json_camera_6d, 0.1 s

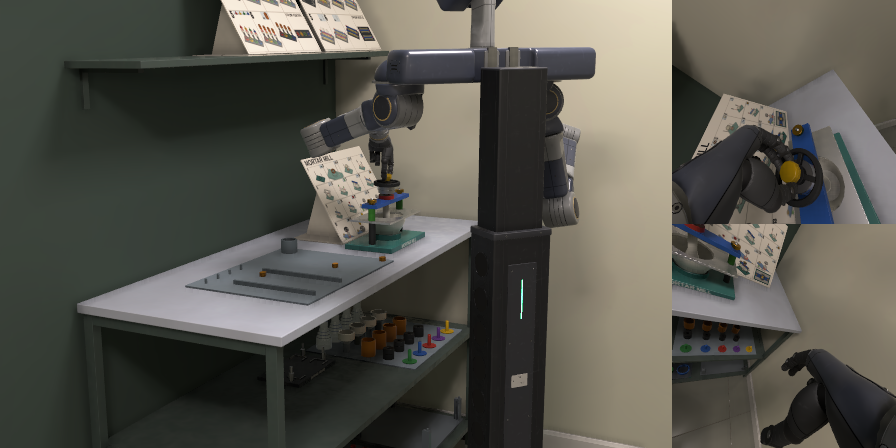R 619 -74 2791, 1 98 20, -37 -18 91, 84, tips 15 -3 124, 23 96 125, 7 96 125, -10 40 66, -22 39 60. L 157 -155 2858, 0 98 20, -18 19 -96, 22, tips 14 -24 124, 25 -63 126, 5 -59 124, -10 -40 60, -21 -39 54. Base. Camera 644, -1 -98 -20
{"right": {"position": [0.619, -0.074, 2.791], "rotation": [-0.929, 0.084, -0.362, -0.371, -0.182, 0.911], "gripper": 0.084, "thumb": [0.015, -0.003, 0.124], "index": [0.023, 0.096, 0.125], "middle": [0.007, 0.096, 0.125], "ring": [-0.010, 0.040, 0.066], "little": [-0.022, 0.039, 0.060]}, "left": {"position": [0.157, -0.155, 2.858], "rotation": [0.984, 0.037, -0.174, -0.178, 0.195, -0.965], "gripper": 0.022, "thumb": [0.014, -0.024, 0.124], "index": [0.025, -0.063, 0.126], "middle": [0.005, -0.059, 0.124], "ring": [-0.010, -0.040, 0.060], "little": [-0.021, -0.039, 0.054]}, "base": [0.000, 0.000, 0.000]}

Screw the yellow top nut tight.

{"right": {"position": [0.619, -0.074, 2.791], "rotation": [-0.929, 0.085, -0.361, -0.371, -0.182, 0.911], "gripper": 0.084, "thumb": [0.015, -0.003, 0.124], "index": [0.023, 0.097, 0.125], "middle": [0.007, 0.096, 0.125], "ring": [-0.010, 0.040, 0.066], "little": [-0.021, 0.039, 0.060]}, "left": {"position": [0.157, -0.154, 2.859], "rotation": [0.855, 0.098, -0.510, -0.519, 0.174, -0.837], "gripper": 0.007, "thumb": [0.018, -0.056, 0.113], "index": [0.021, -0.044, 0.119], "middle": [0.005, -0.047, 0.118], "ring": [-0.010, -0.041, 0.057], "little": [-0.021, -0.040, 0.052]}, "base": [0.000, 0.000, 0.000]}
